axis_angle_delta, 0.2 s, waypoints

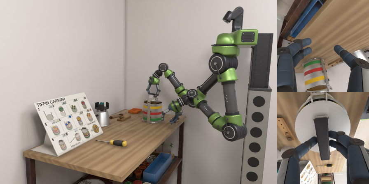R 619 -116 1025, -2 20 -98, -100 2 2, 21, tips 0 -19 145, 12 19 147, -12 19 146. L 420 131 910, 48 -12 -87, 70 65 30, 50, tips 0 34 145, 12 -34 147, -12 -33 146. Base. Camera -31 1650 1342, 40 -90 -15, -91 -40 2

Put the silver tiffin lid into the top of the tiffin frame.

right position: -0.1 -0.1 0.1; rotation: -0.05 -1.00 -0.08 0.1; gripper: 3.1; thumb: 0.0 -0.5 0.0; index: 0.0 0.5 0.0; middle: 0.0 0.4 0.0
left position: -0.2 -0.1 0.1; rotation: 0.62 0.59 0.52 0.8; gripper: 5.0; thumb: 0.0 0.0 0.0; index: 0.0 0.1 0.0; middle: 0.0 0.0 0.0
base: 0.0 0.0 0.0
